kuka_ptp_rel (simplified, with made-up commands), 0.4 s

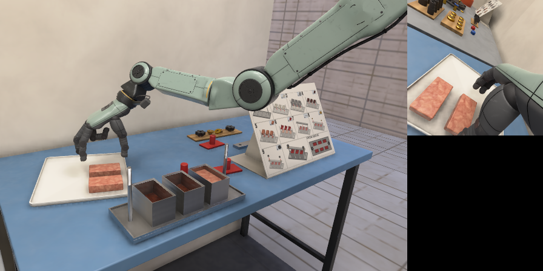R joints -26 40 54 28 -68 -50, 669 402 75, 0 1 -100, 32 95 1, 97, tips 20 -2 149, 31 114 150, 9 114 150, -13 48 79. Torso joints 690. Base. Camera -175 680 448, 75 -58 -33, -59 -80 6

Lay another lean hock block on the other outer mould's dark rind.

PTP_REL {A1 -0.05, A2 0.78, A3 -1.77, A4 0.14, A5 0.67, A6 -0.89}
GRIP(96.8)
